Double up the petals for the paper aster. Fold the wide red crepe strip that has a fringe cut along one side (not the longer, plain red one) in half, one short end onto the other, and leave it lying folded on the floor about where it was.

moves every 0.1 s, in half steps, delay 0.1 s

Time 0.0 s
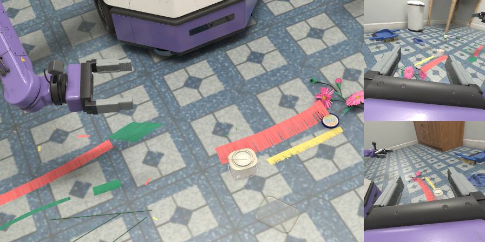C553 R449729441599507509508502400094e366681502 L582741534469507405405509531094e570711661

hold
R504506501501504501500
R513516504503510505500
R526532507506520511500
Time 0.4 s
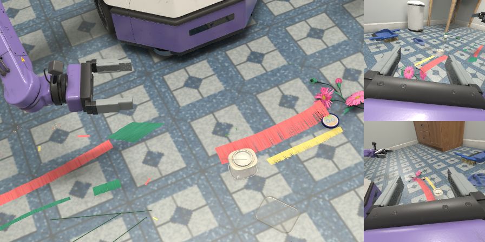C553 R449729441599507508508502400094e366681502 L582741534469507405405509531094e570711661

R539546511509530516491
R547560513512538519500
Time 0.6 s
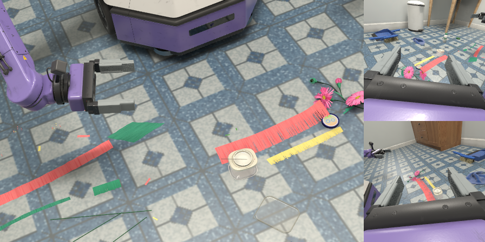C553 R451731442599509505504504400094e365681503 L582741534469507405405509531094e570711661

R550568516514542523490
R552574517515544525500
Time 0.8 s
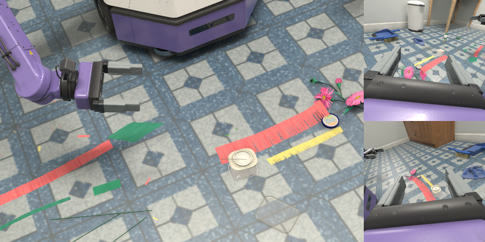C553 R454735442599513496495506400085e364680504 L582741534469507405405509531094e570711661

R552578517517546526490
R551576519515544525500
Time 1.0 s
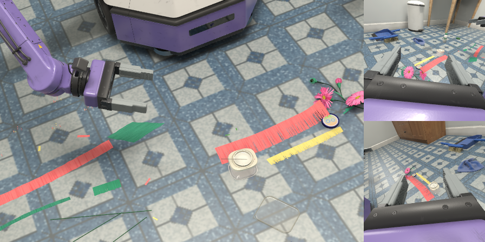C553 R458740444597519486484510402075e363681505 L582741534469507405405509531094e570711661

R546572517514540523500
R541566518512536522500
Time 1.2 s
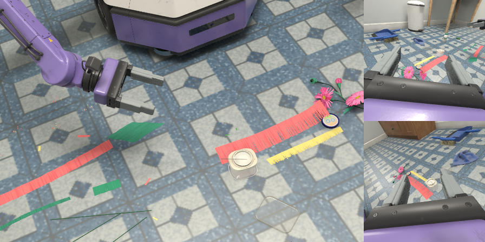C553 R462746445593526475471512405065e362683506 L582741534469507405405509531094e570711661

R526548513509526516500e478570512
Re479560514
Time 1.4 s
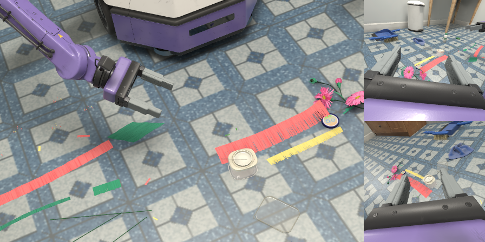C553 R466751446589532467462513409065e361687506 L582741534469507405405509531094e570711661

R502512504e484540515
Re488530513 Le500500500
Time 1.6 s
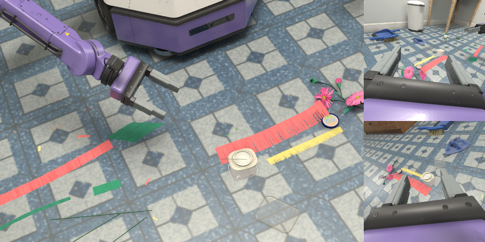C553 R468754447586536463456514411065e359693507 L582741534469507405405509531094e570711661

Re491524510
hold
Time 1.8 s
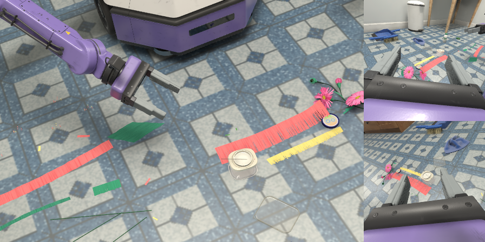C553 R468754447585537462455514412065e358695508 L582741534469507405405509531094e570711661

Re495518509 Le497504500
hold
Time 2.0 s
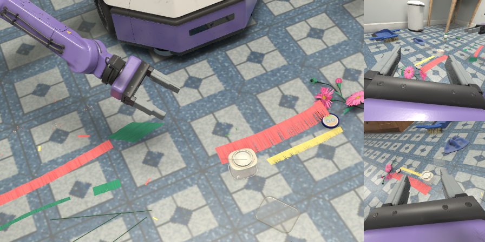C553 R468754447585537462455514412065e358697509 L582741534469507405405509531094e570712661

Re496516507 Le497500500
hold
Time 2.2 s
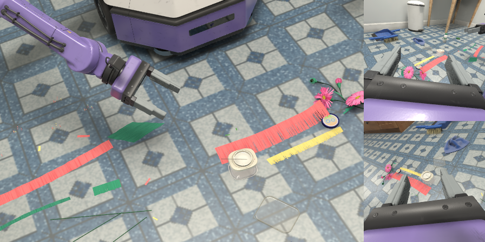C553 R468754447585537462455514412065e357698509 L582741534469507405405509531094e570712661

R506512503502506504495
R519534506506518511500e513512482
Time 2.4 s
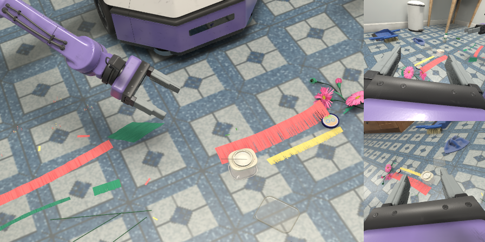C553 R468754447585537462455514412065e357699509 L582741534470507405405509531094e570712661

R535558512511530518500e531514463
R545572516514540521500e548510444
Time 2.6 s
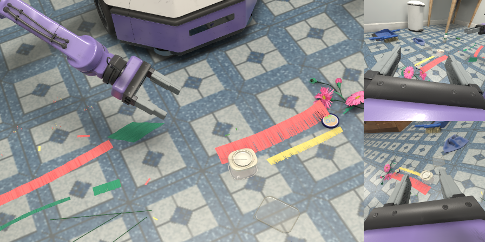C553 R468756447583539461453514413060e358700509 L582741534470507405405509531094e570712661

R548578519512546522500e563516433
R548582522514546523500
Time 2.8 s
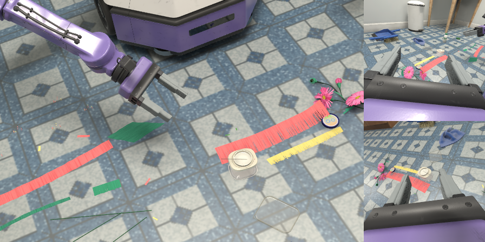C553 R471761448577545455444514418060e360701506 L582741534470507405405509531094e570712661

R547586523514546526500
R547588526515546525500
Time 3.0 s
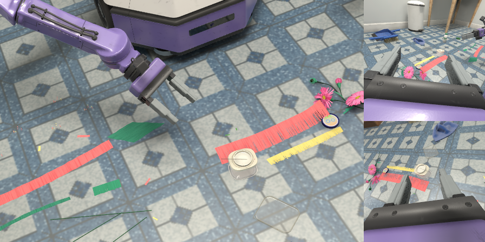C553 R476769450566552446432513428060e369703497 L582741534470507405405509531094e570712661

R547590526516546527500
R545590527516546527500
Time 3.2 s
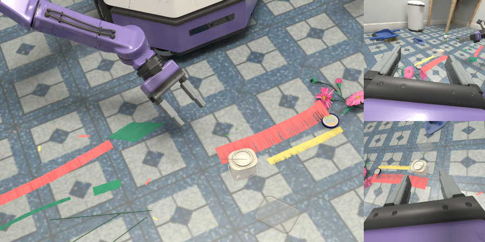C553 R479774451559557442425512435060e373704494 L582741534470507405405509531094e570712661

R544588526514544526500
R541582526513542525500
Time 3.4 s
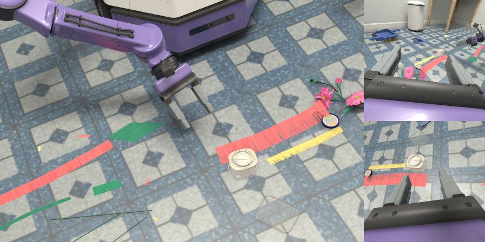C553 R482780453548563438417509445060e382706489 L582741534470507405405509531094e570712661

R535572524511536521500
R528556520509530516500
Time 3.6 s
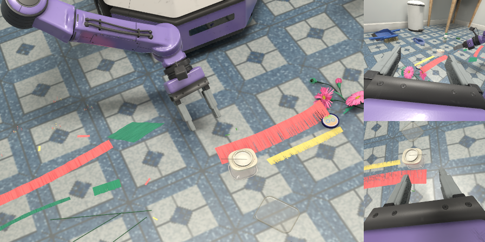C553 R486787455537567436411506455060e392709485 L582741534469507405405509531094e570712661

R519540515508520512500
R510524509505512507500
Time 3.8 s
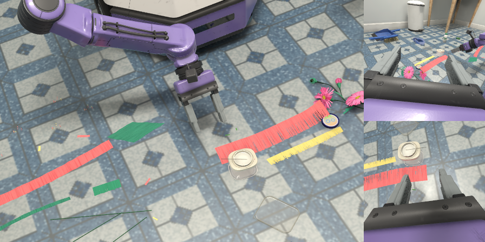C553 R489793457526571435407502465060e403712482 L582741534469507405405509531094e570712661

hold
R501504501
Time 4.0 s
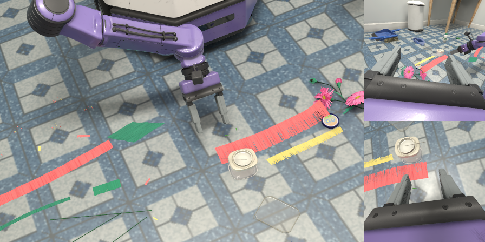C553 R489794457523572435406500467060e405712482 L582741534469507405405509531094e570712661

hold
hold
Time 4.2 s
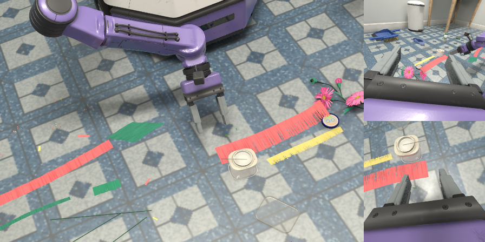C553 R489795457522573435405500468060e406713482 L582741534469507405405509531094e570712661

R504508487500500500480
R509516475500500500460
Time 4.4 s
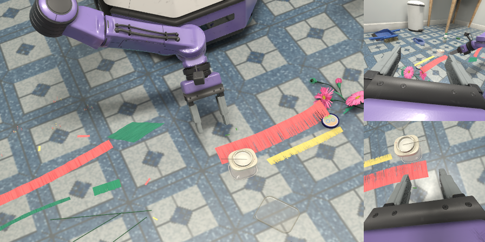C553 R489795457522573435405500468060e406713482 L582741534469507405405509531094e570712661

R509528466
R511536464
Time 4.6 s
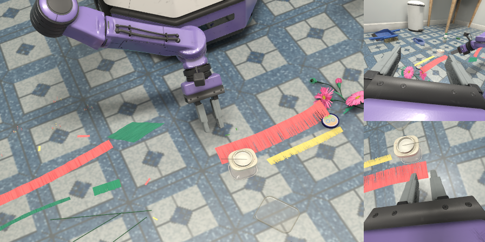C553 R490796456522573435405500468020e406713482 L582741534469507405405509531094e570712661

R510540468
R507542474
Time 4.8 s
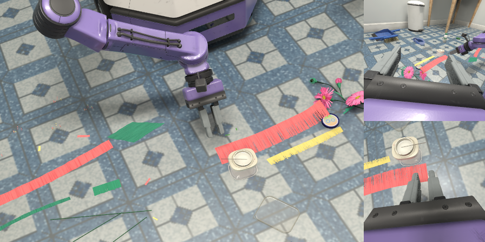C553 R491798453522573435405500468020e407714482 L582741534470507405405509531094e570712661

R506542481
R504538487
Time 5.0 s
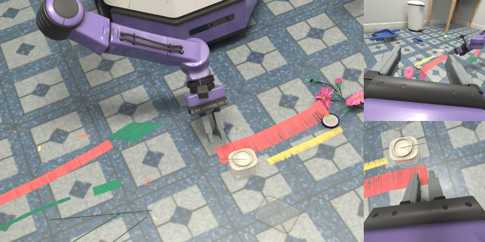C553 R491802451522573435405500468020e409716483 L582741534470507405405509531094e570712661

R504534493
R501528496
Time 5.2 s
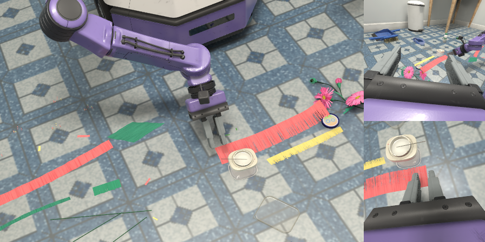C553 R492805450522573435405500468020e410718483 L582741534469507405405509531094e570712661

R500522497
R500518500
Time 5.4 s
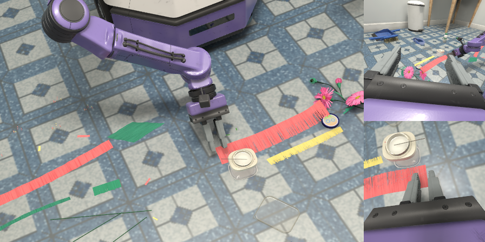C553 R492807449522573435405500468020e411719483 L582741534469507405405509531094e570712661

hold
hold
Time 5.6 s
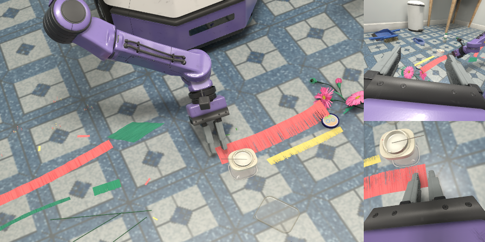C553 R492809449522573435405500468020e411720484 L582741534469507405405509531094e570712661

R500504500
hold
R500504500501500501493
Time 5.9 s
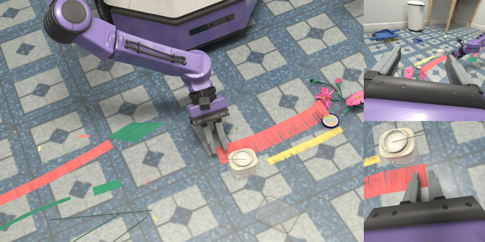C553 R492809449522573435405500468020e411720484 L582741534469507405405509531094e570712661

hold
hold
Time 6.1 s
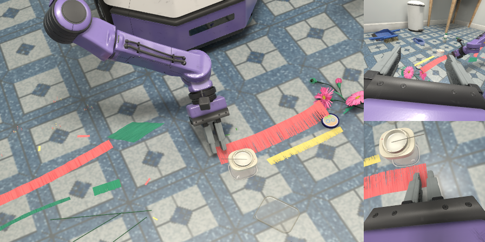C553 R492809449522573435405500468013e411720484 L582741534469507405405509531094e570712661

hold
hold
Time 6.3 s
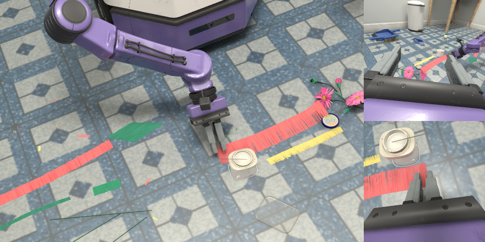C553 R492809449522573435405500468013e412720484 L582741534470507405405509531094e570712661

R499504499500500500494
R499504499500500500494
